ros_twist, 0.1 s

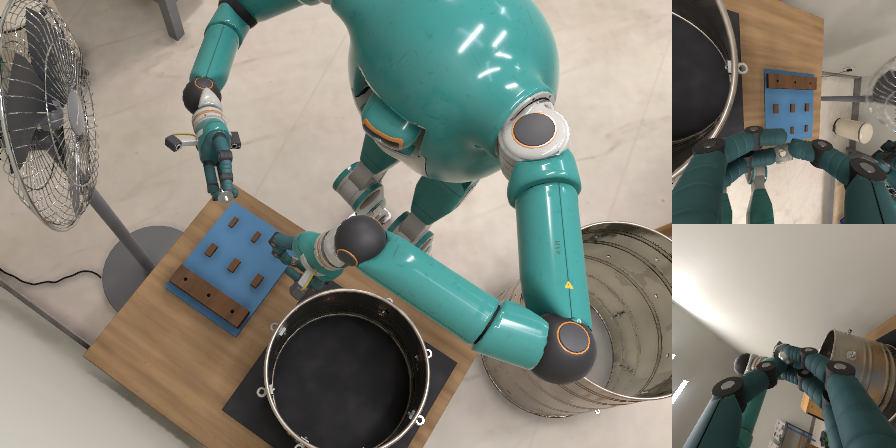R 456 -70 278, 41 87 27, 39 10 -92, 0, tips 0 -4 145, 12 8 147, -12 3 145. L 455 84 218, 25 -39 -89, 16 -89 43, 5, tips 0 13 130, 12 -5 130, -12 -14 131. Base. Camera 644 344 1253, -27 -24 -93, -74 68 4

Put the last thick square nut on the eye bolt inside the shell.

right_twist: {linear: {x: -0.075, y: 0.165, z: -0.142}, angular: {x: -0.31, y: 0.09, z: -0.24}}
right_gripper: {position: 0.000}
right_thumb: {thumb_x: 0.000, thumb_y: 0.000, thumb_z: 0.000}
right_index: {index_x: 0.000, index_y: 0.000, index_z: 0.000}
right_middle: {middle_x: 0.000, middle_y: 0.000, middle_z: 0.000}
left_twist: {linear: {x: 0.028, y: 0.177, z: 0.038}, angular: {x: -0.77, y: 0.57, z: 0.20}}
left_gripper: {position: 0.000}
left_thumb: {thumb_x: 0.000, thumb_y: 0.000, thumb_z: 0.000}
left_index: {index_x: 0.000, index_y: 0.000, index_z: 0.000}
left_middle: {middle_x: 0.000, middle_y: 0.000, middle_z: 0.000}
cmd_vel: {linear: {x: 0.000, y: 0.000}, angular: {z: 0.00}}
